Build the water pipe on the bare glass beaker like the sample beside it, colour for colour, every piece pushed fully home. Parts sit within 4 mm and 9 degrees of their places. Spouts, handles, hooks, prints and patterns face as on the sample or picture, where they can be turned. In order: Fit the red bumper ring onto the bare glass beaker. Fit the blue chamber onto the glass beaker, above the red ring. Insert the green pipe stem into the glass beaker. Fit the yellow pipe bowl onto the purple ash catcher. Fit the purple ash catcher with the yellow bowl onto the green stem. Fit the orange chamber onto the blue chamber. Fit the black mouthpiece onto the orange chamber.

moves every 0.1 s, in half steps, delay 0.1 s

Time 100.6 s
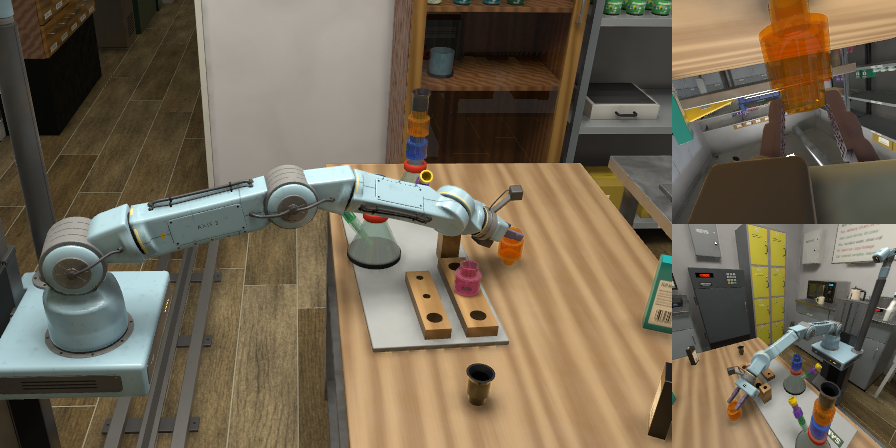C530 R602700582582547532463500593036e481661551

hold
R499482503
R495460504500498500500
R482426513499488498500
R466410518499476498500
R456408518500470500500
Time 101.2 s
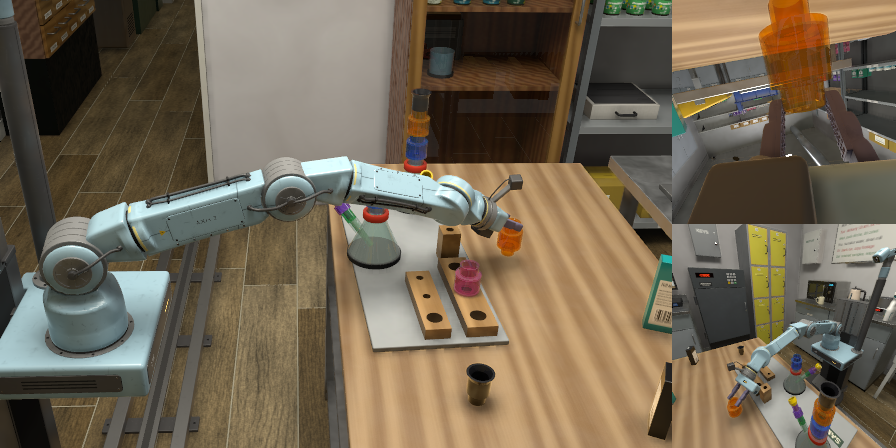C530 R600689584580547537458501591036e479650549

R447410518501466502500
R437414516500462500500
R429416513502462499500
R423424509502462499500
R417432506500462500500e465440448
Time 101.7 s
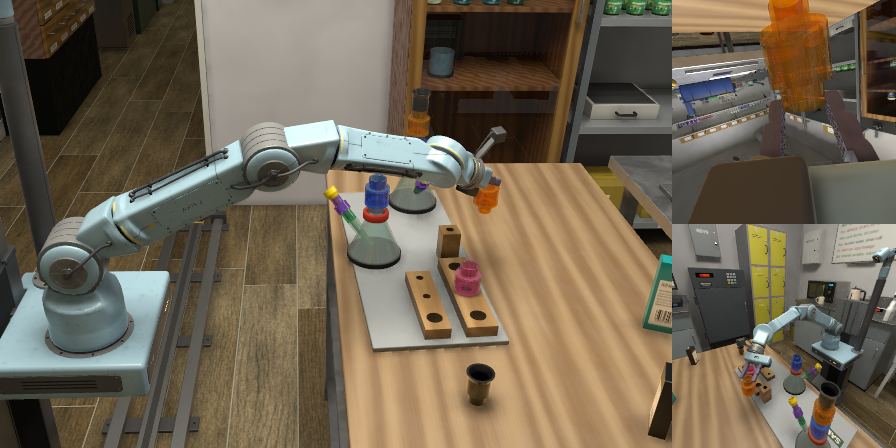C530 R583666588564547561431501572036e471630537

R410438502501462502500e462442447
R407444499501462502500
R403452501500462500500
R400460498500462500500
R396464493500462500500
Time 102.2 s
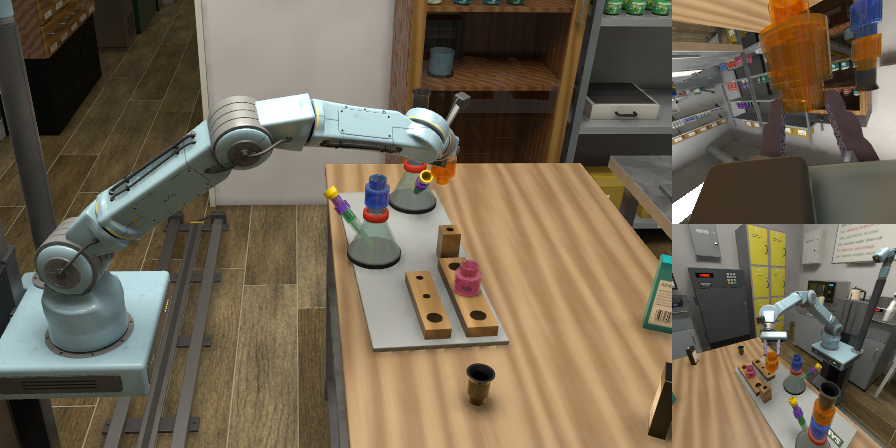C530 R558651589539547579410501544036e459615524

R397472492501464502500
R403482494501468502500
R410490496500472500500
R437502498500482500500
R467512500
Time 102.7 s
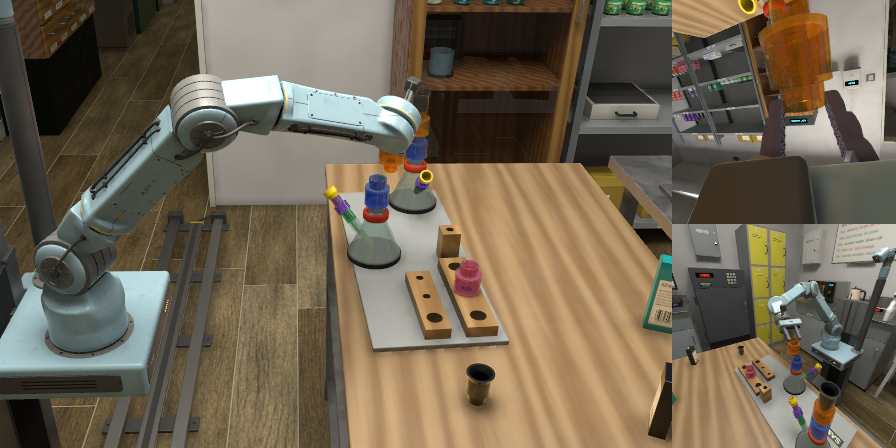C530 R532645588515547587401501516036e448606517

R487512500
hold
hold
hold
R504506498499500503500
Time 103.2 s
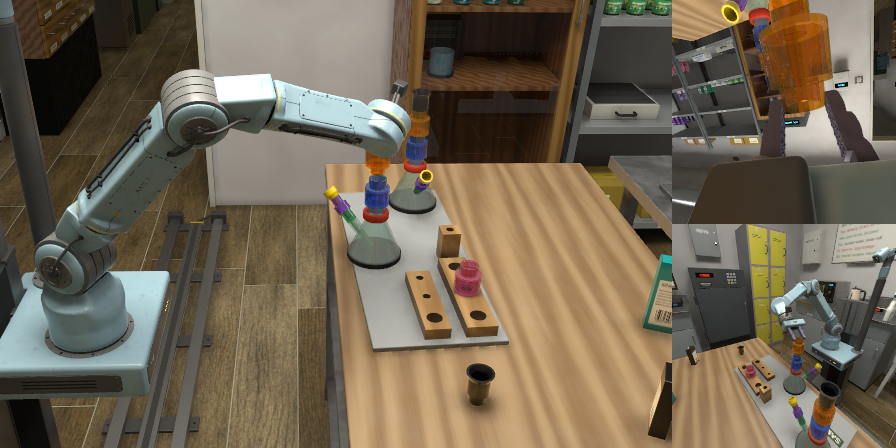C530 R530647588513547587401501515036e447605517

R506512499500500504500
R504518500e511512490
R502520499
R501520497
R500520500
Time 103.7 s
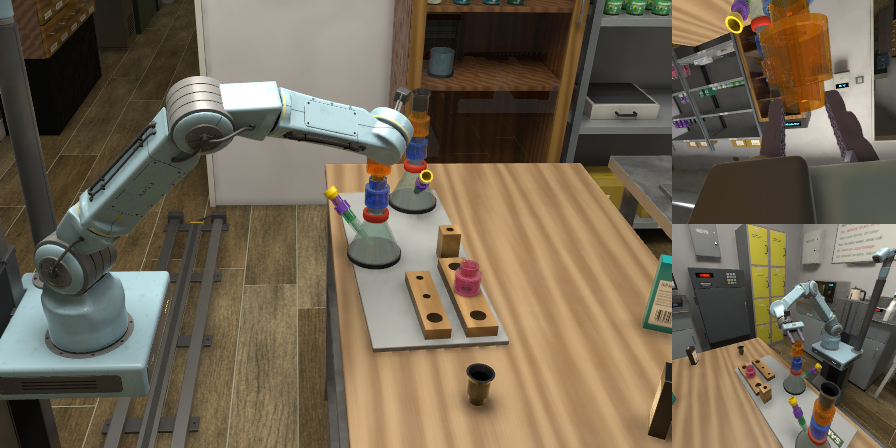C530 R530652587512547587401499515036e450607515

R502524499
R502526499
R502528499
R502526499
R504524498
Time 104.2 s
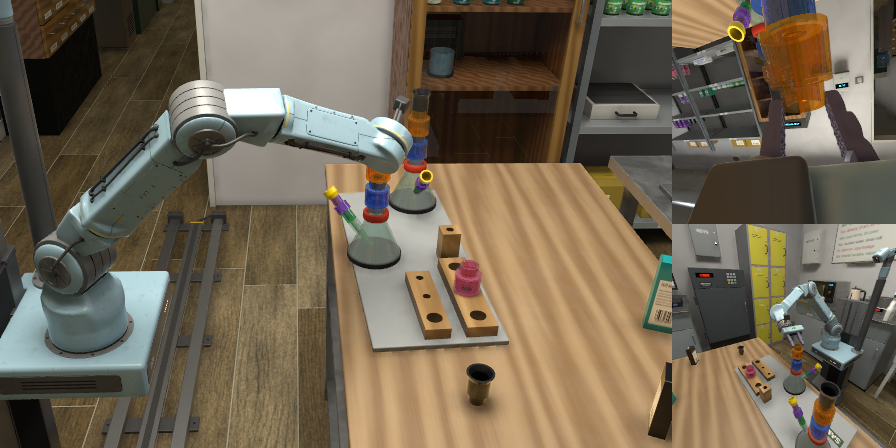C530 R530655587513546588401499515036e451609514

hold
hold
R502514499498500501500
R501506502498500501517
R501502502498500501500
hold
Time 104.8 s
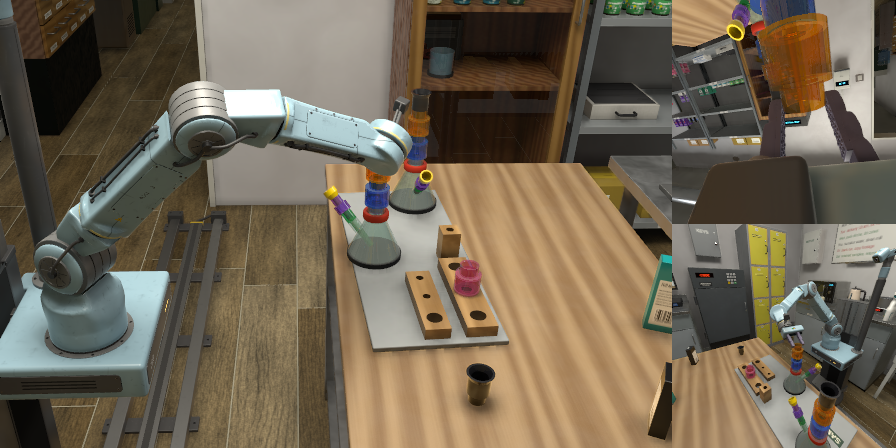C530 R530656587513546588401498515041e451609514

R504496498
R508496498
hold
R502500499
hold
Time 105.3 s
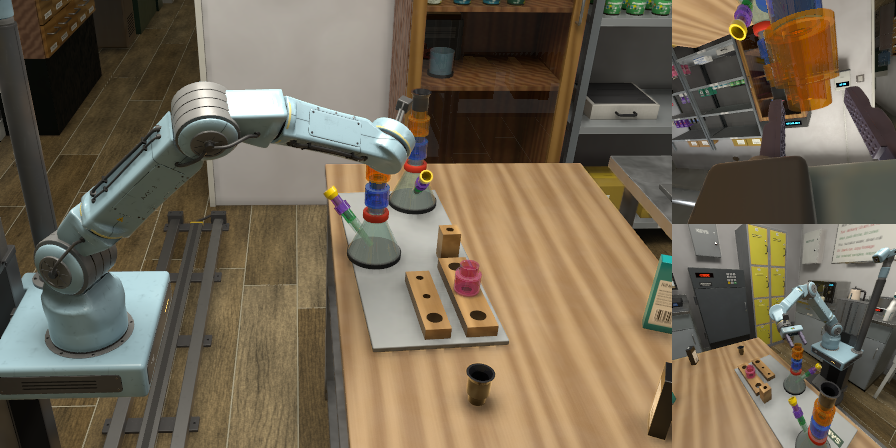C530 R531655587512546588401498515053e451609515

hold
R497490484
R496480462500500500510
R494472434495496498500
R497474418489492494500
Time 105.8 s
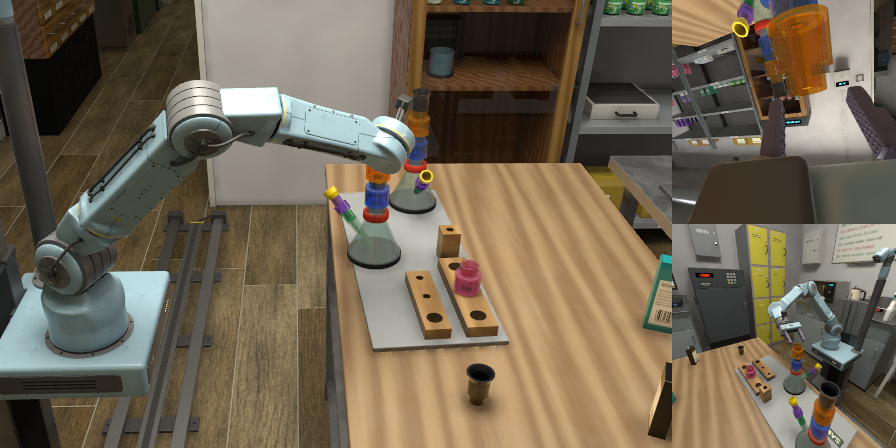C530 R531651579512548587401499514064e448607512

R505486416481488491500
R514502421473484490500
R520516429471482489500
R523526432470482487500
R524532434470482487500
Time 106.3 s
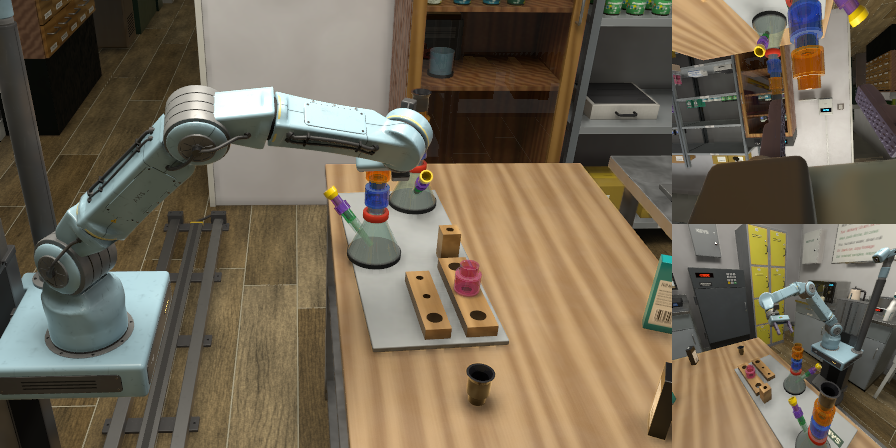C530 R534652558505566575401510498063e451610509

R525536435471482489500
R525538440471482489500
R528542441470482487500
R528542441470482487500
R525542440470482487500
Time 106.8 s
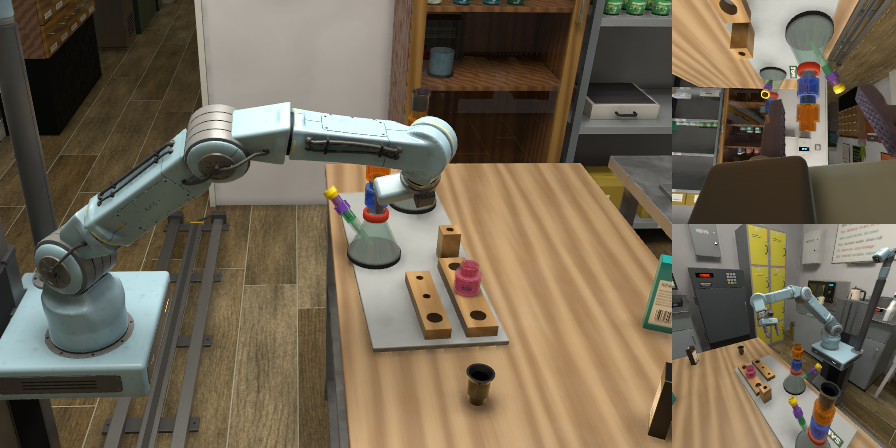C530 R541662541502584555404517477063e458618509

R526542442470482487500
R528542441470482487500
R528542441470484487500
R526542442470484487500
R526540442473482488500
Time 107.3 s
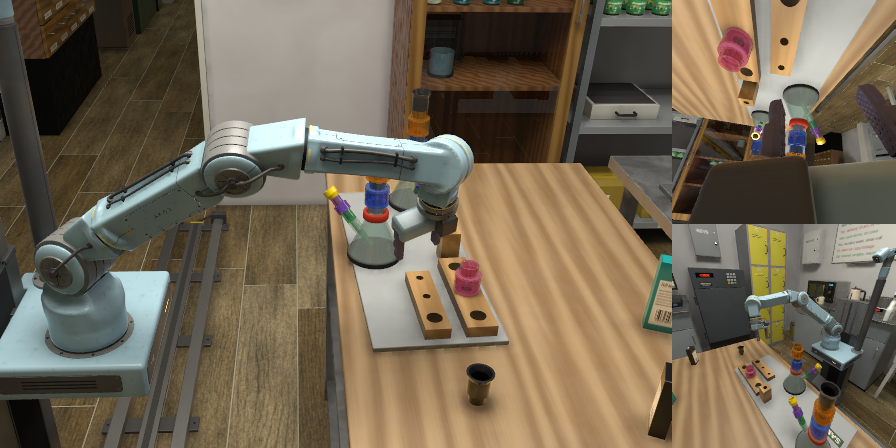C530 R548674524505595530412519456063e464624510

R528542441471482489500e517524494
R530542440470482487500e513522494
R528538441470484487500e510518498
R527536439470484487500
R527536439470482487500
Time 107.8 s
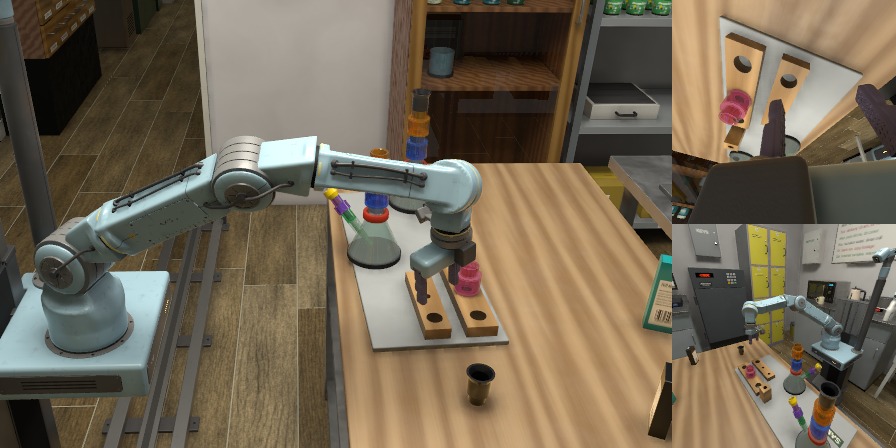C530 R556685508513599504424512437063e468630509

R527536439473482488500
R530536440472484487500
R531534435470484487500
R531534433473484490500
R527532444483490492500
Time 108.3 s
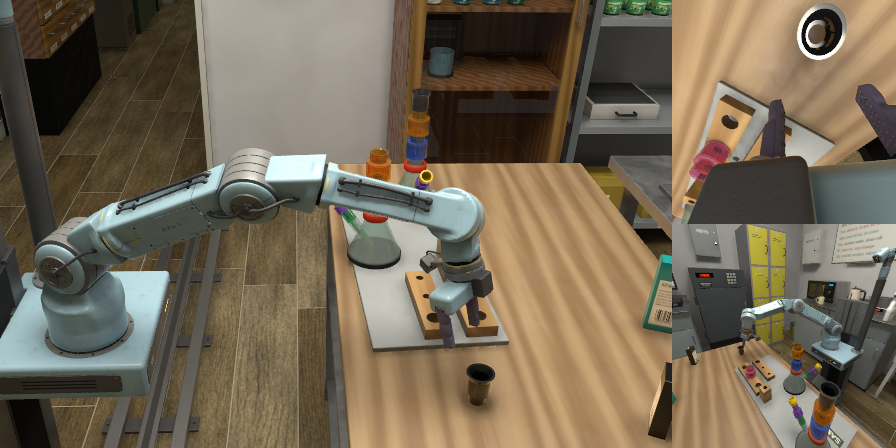C530 R564694490524595481436501423063e471636507

R517524461491496495500
R510512478
hold
hold
hold
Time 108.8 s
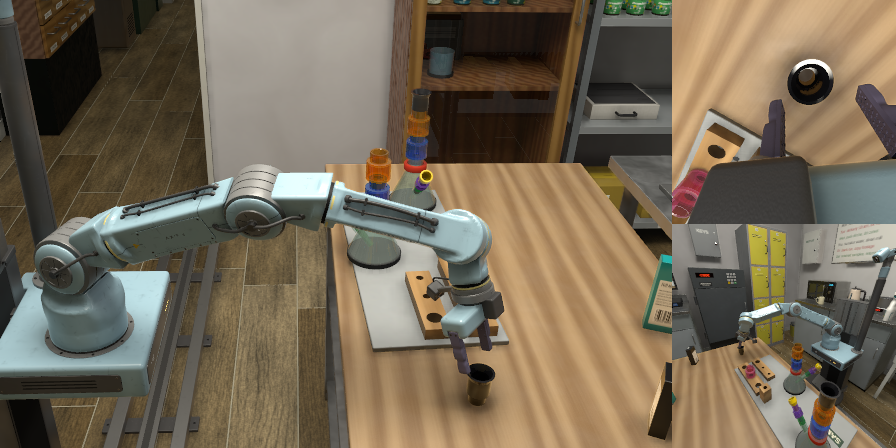C530 R566698485526594478438499422063e472640506

R502510499
R505520496
R508534494
R509542491
R508536490500502500500
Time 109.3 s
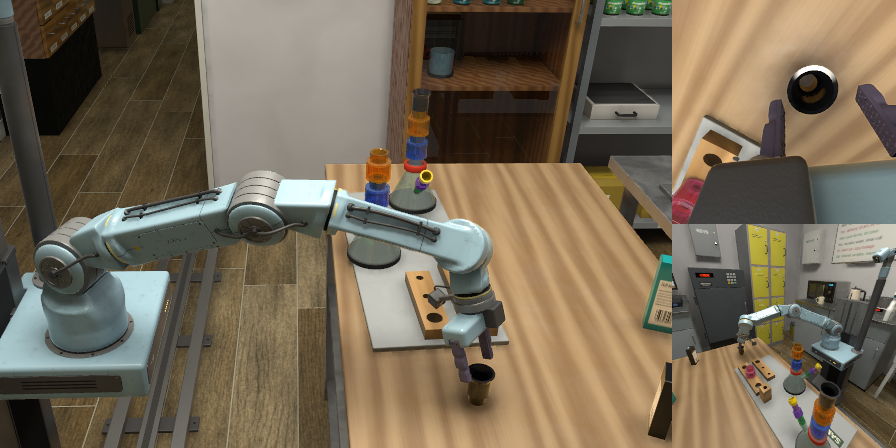C530 R568704484526594478438499422063e474644505

R504524489500502500460
R501512493500500500460
R498504496500500500460
R499500498500500500460
R500500500500500500490
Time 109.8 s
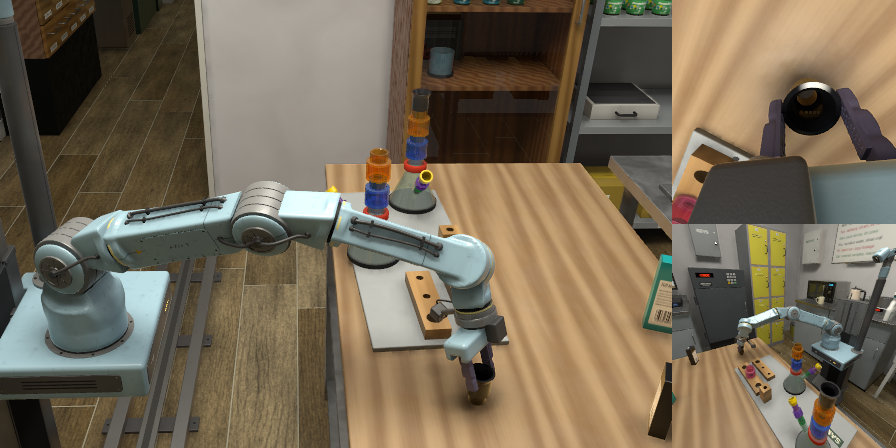C530 R568708482526594478437499422045e475647504

R500500500500500500490
R500500500500500500490
hold
hold
hold
R498484505
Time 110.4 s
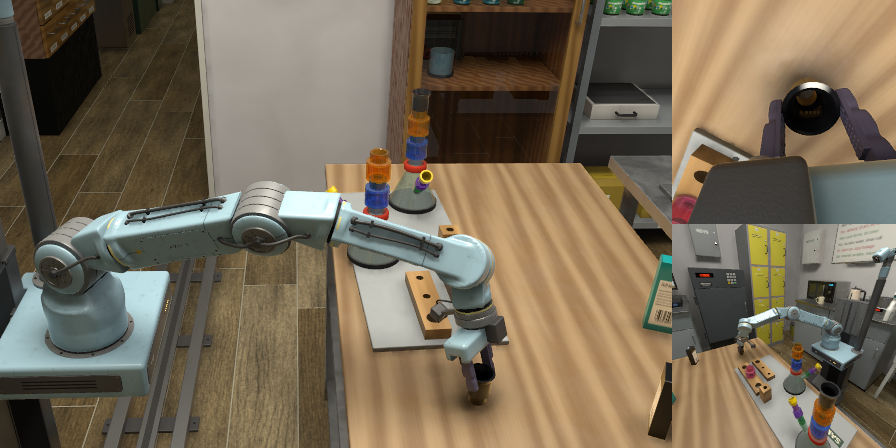C530 R568708482526594478437499422045e475647504

R495464513
R487448535
R479440558
R473432574
R471432580e469434532
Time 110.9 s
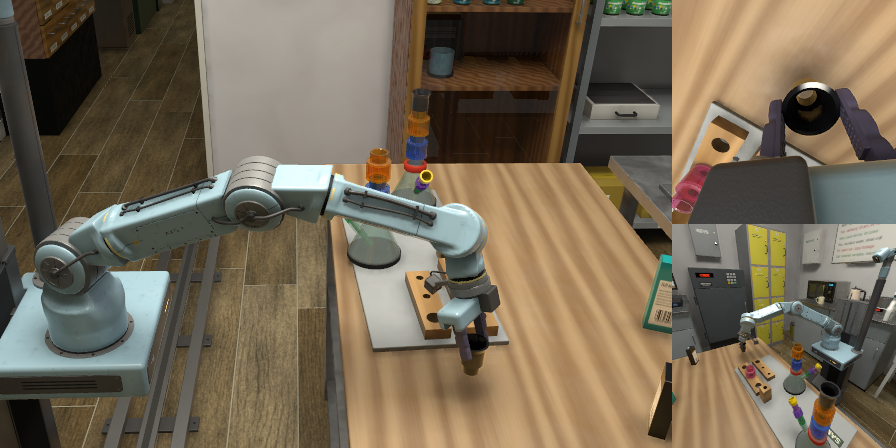C530 R564694493526594478437499422045e470633510

R471434580
R470434582
R471434584
R470436582
R469438585
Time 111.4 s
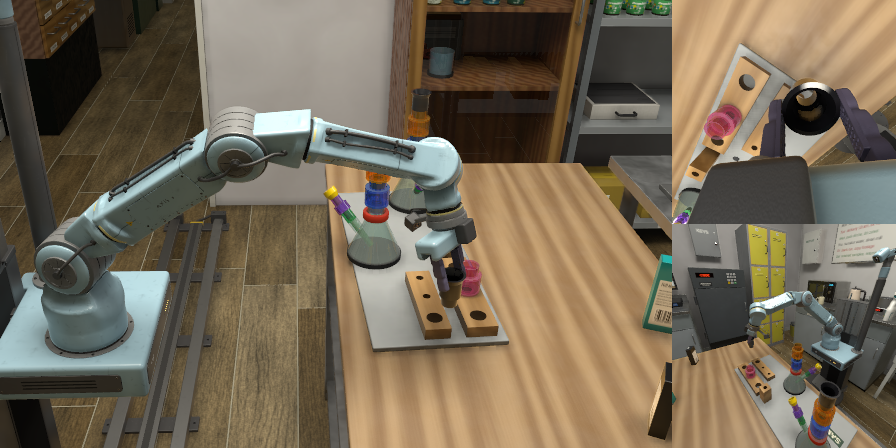C530 R556676516526594478437499422045e461618521

R469438585500498500500
R470440587
R470440587
R470444587
R469442589
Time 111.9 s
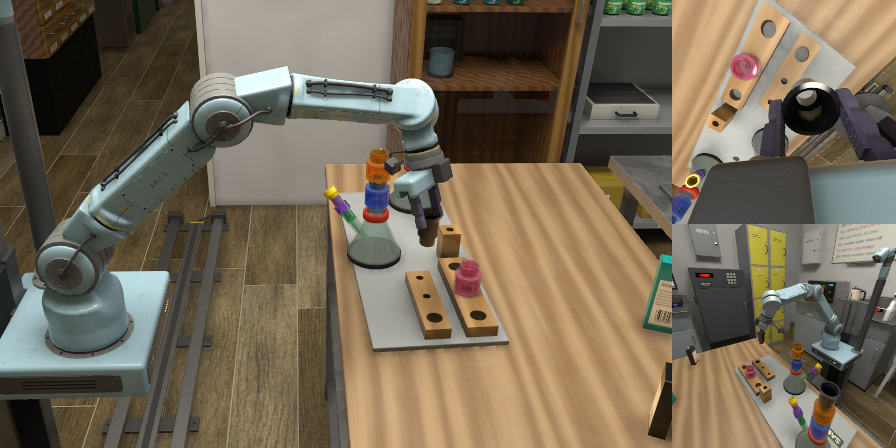C530 R548659540527594478438499422045e454609534

R467444590e482484537
R467448590e485488538
R467452590
R468456592
R467458595
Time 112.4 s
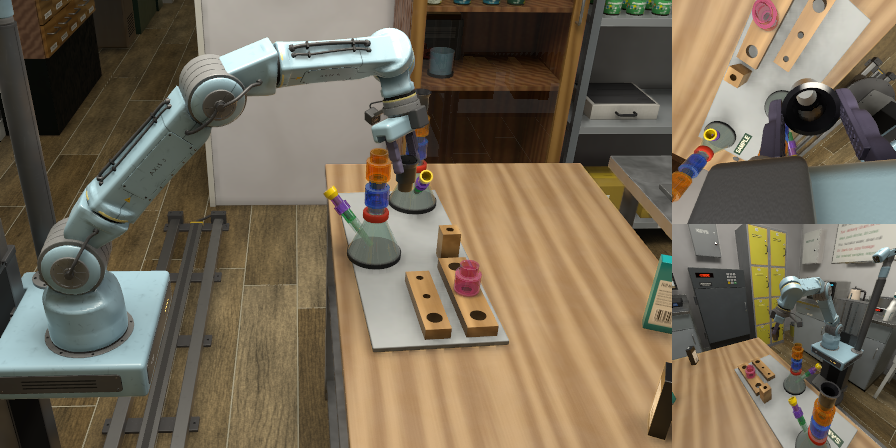C530 R539645565527594478438499422045e450607546

R466462597
R467472595
R468484588
R476498566
R487508539
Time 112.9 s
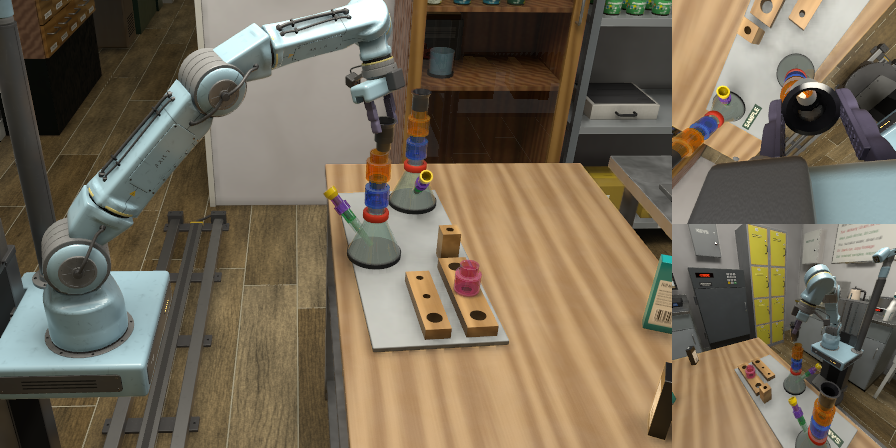C530 R530639589527594478438499422045e448609559

R496508515
hold
hold
hold
R500506500
R503512501
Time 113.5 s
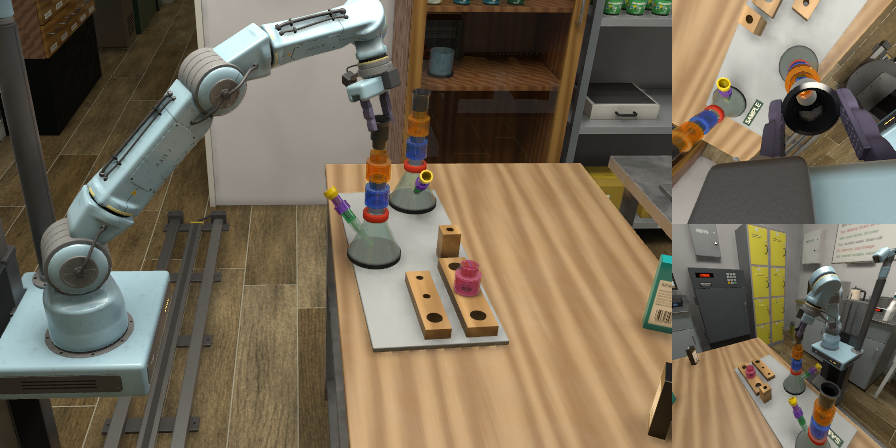C530 R530640591527594478438500422045e447609560

R503514501
R502516499
R499516498
R500518500
R500524500
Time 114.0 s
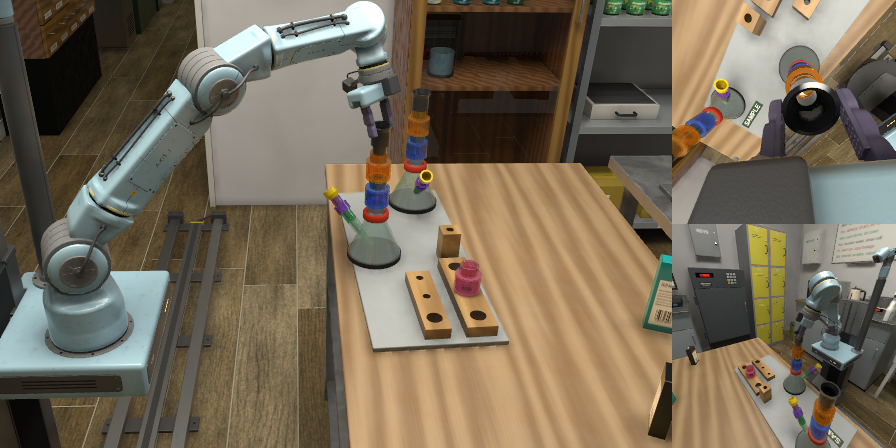C530 R530643591527594478438500422045e447608560

R502528499
R504532500
R504536500
R504538500
R503534501
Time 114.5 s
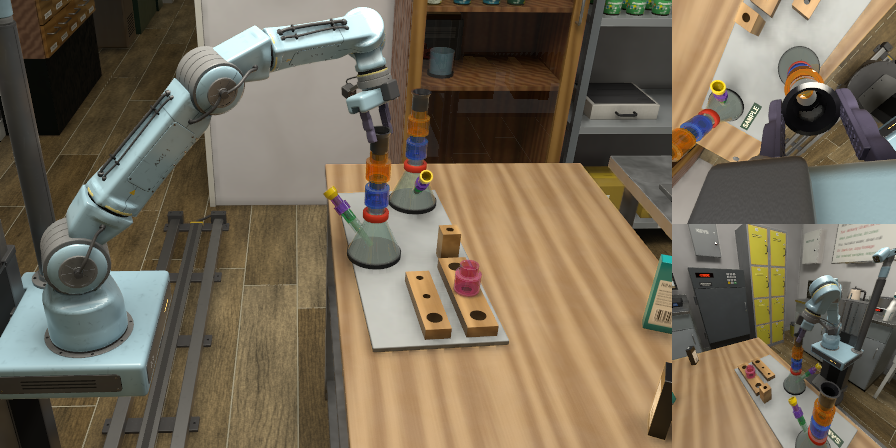C530 R530647591528593477438499422045e447608559

R503530501
hold
hold
R503518501501500502500
R500506500501500502519
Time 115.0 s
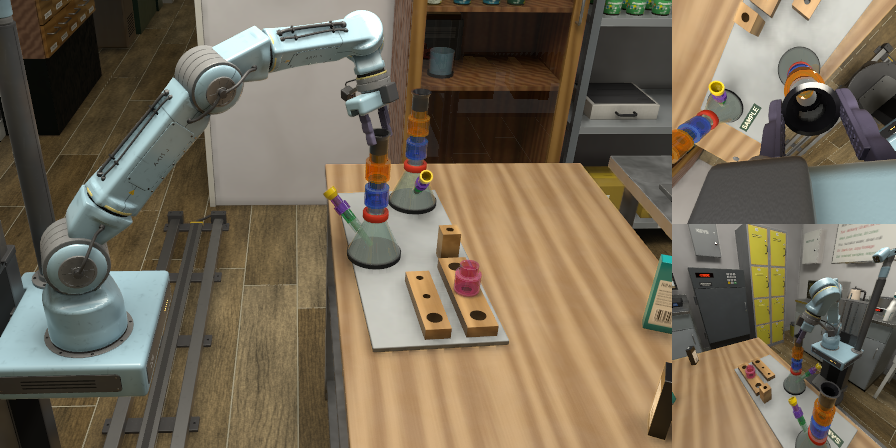C530 R530647591528593477438499422045e447608559

R498504501502500499500
R498502501
R501496502
R504496505
R504496505
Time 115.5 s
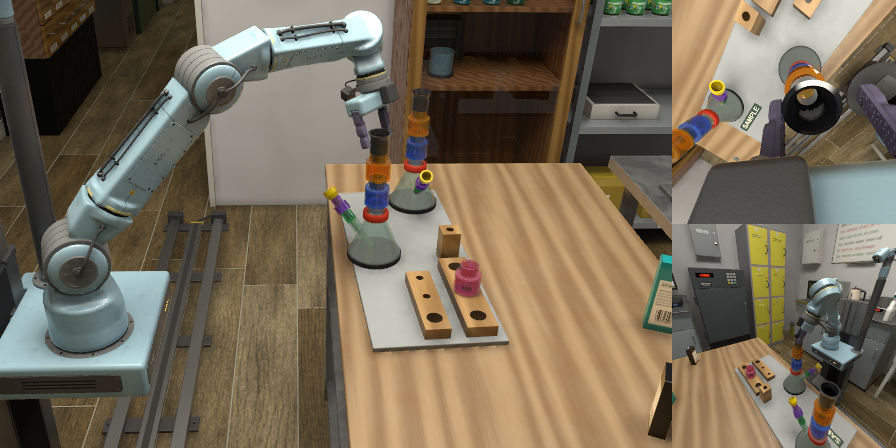C530 R530647592528593478438500422064e446608559

hold
hold
hold
R495484504
R490462507
R484432512
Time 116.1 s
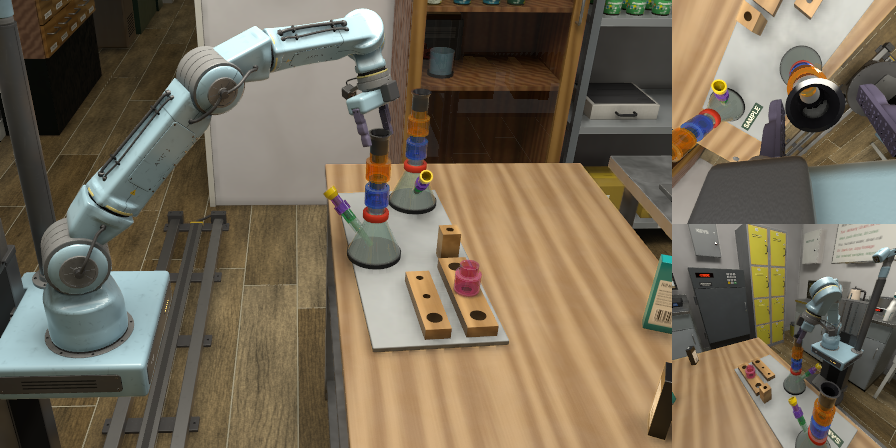C530 R529645592528593478438500422064e446608561

R483416515
R486428513
R491448509
R495476504
R500494500
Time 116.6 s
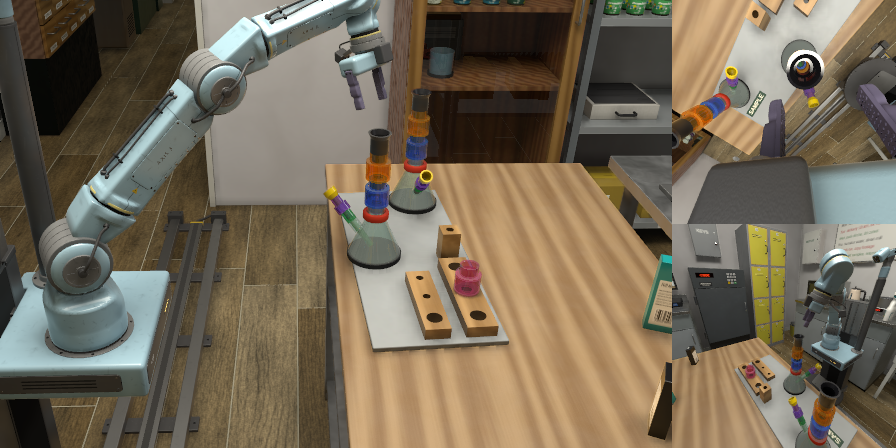C530 R526627595528593478438500422064e447612567

hold
hold
hold
hold
hold
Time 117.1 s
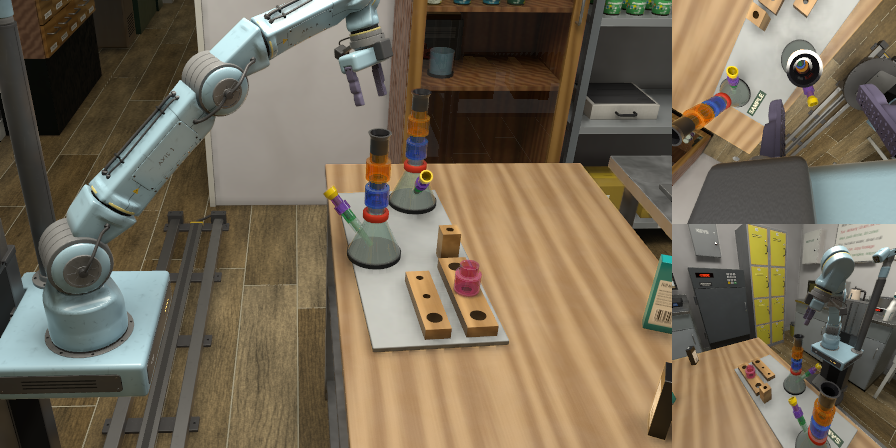C530 R526627595528593477438500422064e447612567

hold
hold
hold
hold
hold
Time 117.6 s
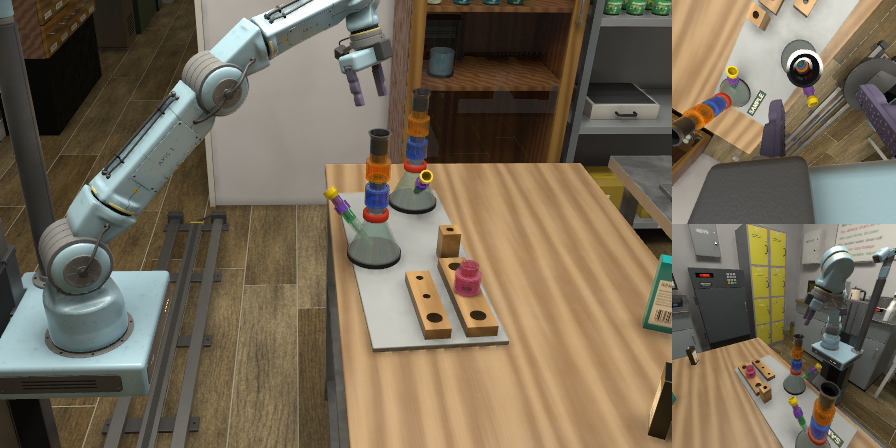C530 R526627595528593477438500422064e447612567

done
